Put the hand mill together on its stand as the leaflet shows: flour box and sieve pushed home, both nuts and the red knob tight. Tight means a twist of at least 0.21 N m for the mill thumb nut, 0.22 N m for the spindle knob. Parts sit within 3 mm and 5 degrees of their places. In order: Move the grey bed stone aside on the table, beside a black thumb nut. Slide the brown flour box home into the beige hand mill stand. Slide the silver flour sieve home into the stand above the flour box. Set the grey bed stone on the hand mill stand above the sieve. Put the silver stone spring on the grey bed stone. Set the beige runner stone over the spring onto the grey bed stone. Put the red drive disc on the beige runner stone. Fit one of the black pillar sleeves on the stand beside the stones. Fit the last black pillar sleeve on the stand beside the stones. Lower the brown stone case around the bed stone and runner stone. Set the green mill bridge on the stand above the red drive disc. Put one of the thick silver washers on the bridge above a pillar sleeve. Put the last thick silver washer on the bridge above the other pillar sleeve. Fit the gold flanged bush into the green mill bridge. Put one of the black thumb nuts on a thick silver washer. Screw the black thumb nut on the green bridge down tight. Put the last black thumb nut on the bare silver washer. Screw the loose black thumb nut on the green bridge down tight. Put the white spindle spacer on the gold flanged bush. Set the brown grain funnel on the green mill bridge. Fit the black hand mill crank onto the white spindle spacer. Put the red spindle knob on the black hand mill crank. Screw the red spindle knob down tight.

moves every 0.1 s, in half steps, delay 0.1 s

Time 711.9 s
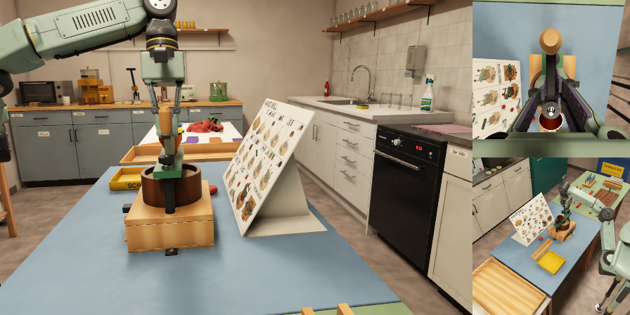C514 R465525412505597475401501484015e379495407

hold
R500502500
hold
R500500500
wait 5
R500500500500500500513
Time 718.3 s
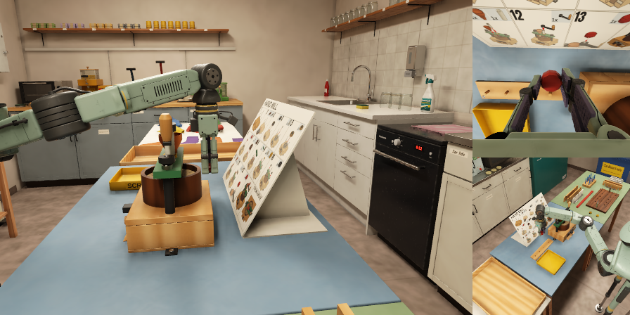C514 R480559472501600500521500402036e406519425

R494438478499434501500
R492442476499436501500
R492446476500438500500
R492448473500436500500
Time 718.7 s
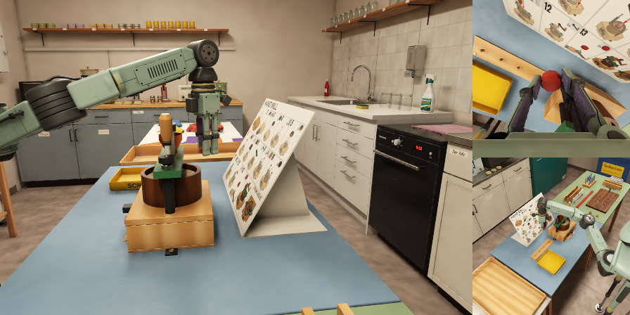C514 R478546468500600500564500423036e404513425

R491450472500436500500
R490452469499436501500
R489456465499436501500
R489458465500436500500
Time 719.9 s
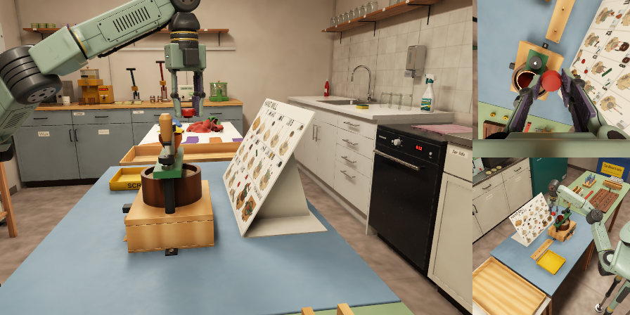C514 R470518444500600500585500552036e393497421

R479474437499438499500e471476484
R479482434499444501500e471482484
R479490437499452501500e472492480
R484506450500466500500e478500474
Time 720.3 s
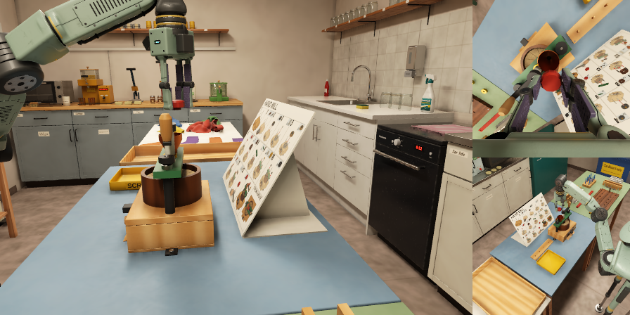C514 R466512430500600500554500584036e387492418

R489520465500480500500
R494516483
R498506496500498500500
hold
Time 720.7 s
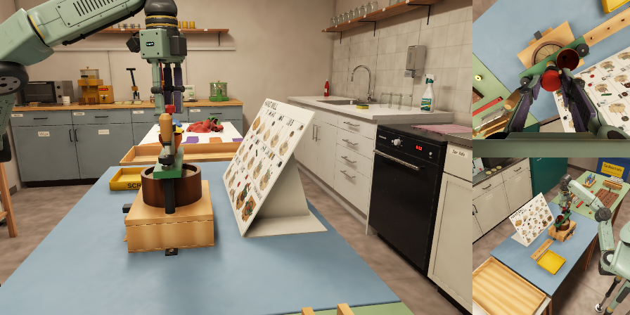C514 R463514422500600500539500592036e383493413

hold
R503508500500500500500
R501514501
R501518501
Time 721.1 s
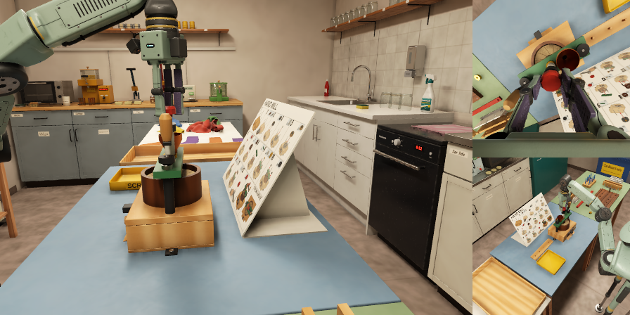C514 R464516422500600500539500592036e383493413

R500516500500508500500
R500510500500548500500
R500502500500592500500
R500502500500612500500
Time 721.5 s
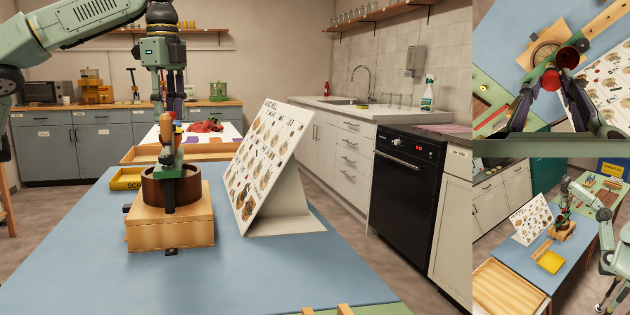C514 R464518422500600500560500580036e382494411

R500502500500616500500
R500502500500616500500e497496500
R500502500500616500500
R500502500500616500500e499500499
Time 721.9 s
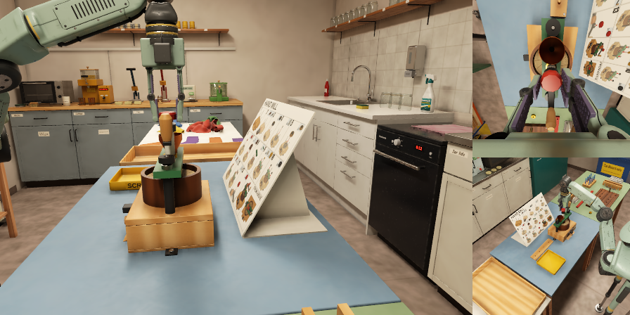C514 R463518422500600500600500506036e381492412

R500502500500616500500e500504497
R500502500500618500500
R500502500500618500500e500500497
R500502500501616501500
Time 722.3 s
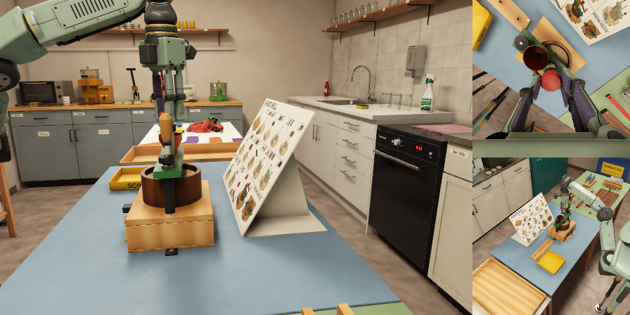C514 R463518422500600500569500428036e380492412

R500502500501618501500e501504499
R500502500500620500500e501504499
R500502500500620500500e501504499
R500502500500618500500
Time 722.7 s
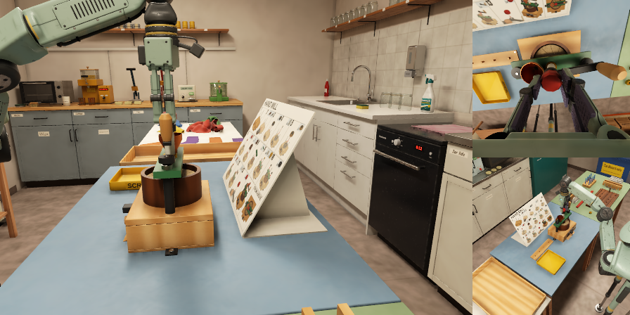C514 R463518423500600500489500401036e381492411

R500502500500618500500e501500499
R500502500501618501500
R500502500501620501500e504504498
R500502500500618500500
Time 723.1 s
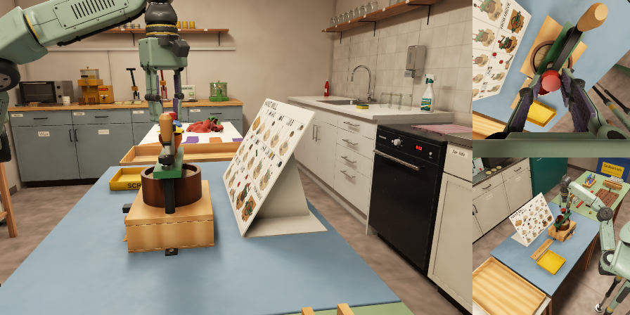C514 R463518423500600500416500445036e381492412

R500502500500616500500e501502499
R500502500500618500500e504504498
R500502500500618500500
R500502500500620500500e503500500
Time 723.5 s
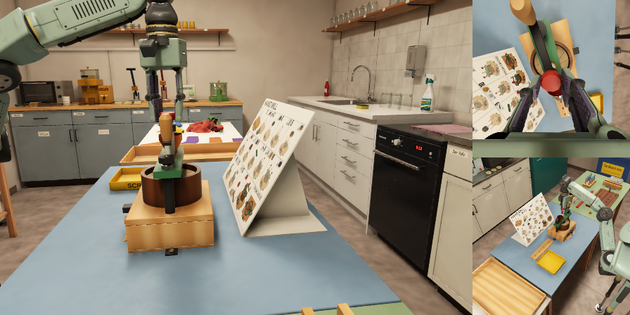C514 R464518423500600500404500529036e381492412

R500502500501608501500
R500502500501570501500
Re503504497
hold
